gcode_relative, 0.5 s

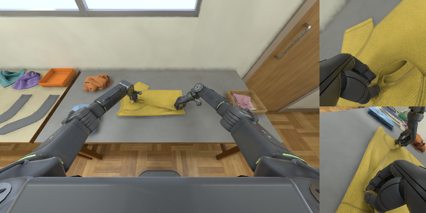R 562 -141 805, -13 7 -99, 9 99 6, 1, tips 13 35 102, 18 49 105, 3 49 104, -11 46 102, -23 47 92. L 630 183 809, -26 0 -97, -97 0 26, 0, tips 13 -38 102, 17 -49 105, 3 -48 104, -10 -44 102, -23 -46 92. Base. Head 0 54. Camera 128 0 1446, 58 0 -82, 0 -100 0

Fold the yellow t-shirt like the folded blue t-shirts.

T1 G91 G1 X-0.3 Y-0.3 Z-0.5 A0.1 B0.6 C0.0 S0.0
